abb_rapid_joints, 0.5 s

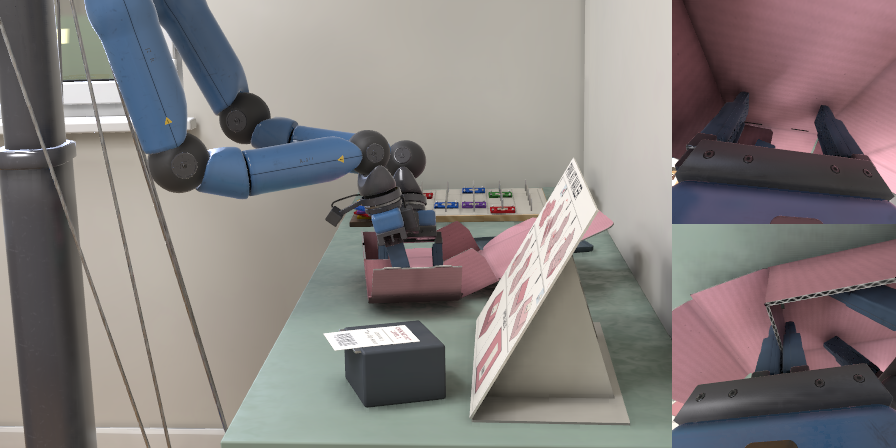R joints -19 8 87 -5 -81 19, 518 -82 46, 25 0 -97, -1 100 0, 7. L joints -16 21 61 25 -76 -79, 535 -8 20, 0 -43 -90, 100 0 0, 84. Torso joints 762. Base. Camera 434 -1919 517, -2 98 -20, 100 1 -4
T_ROB_R: MoveAbsJ [-19.1,8.1,86.7,-4.5,-81.3,18.9], vmax, fine, tool0;
T_ROB_R: g_MoveTo 6.8;
T_ROB_L: MoveAbsJ [-15.6,20.9,61.2,25.2,-76.1,-78.9], vmax, fine, tool0;
T_ROB_L: g_MoveTo 84.2;
Set_torso [761.8];
Set_base [0.0,0.0,0.0];

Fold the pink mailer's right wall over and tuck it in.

T_ROB_R: MoveAbsJ [-19.3,7.9,85.9,-4.6,-80.6,19.6], vmax, fine, tool0;
T_ROB_R: g_MoveTo 5.8;
T_ROB_L: MoveAbsJ [-10.8,23.5,69.3,20.0,-90.3,-78.2], vmax, fine, tool0;
T_ROB_L: g_MoveTo 88.2;
Set_base [-0.2,0.0,0.0];
